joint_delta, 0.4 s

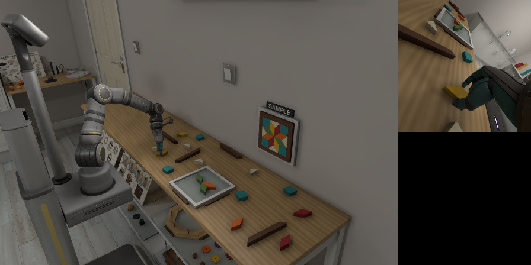R joints -53 35 -40 100 -6 81 136, 405 51 24, -2 -3 -100, -50 -87 3, 20, tips 13 16 105, 13 61 105, 6 36 62. Torso joints 439. Base. Camera -150 -1150 764, 49 75 -44, 82 -57 -5

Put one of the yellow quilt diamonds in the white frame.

R502505502502502493501480t501510498i501489498m500500497 B500500500
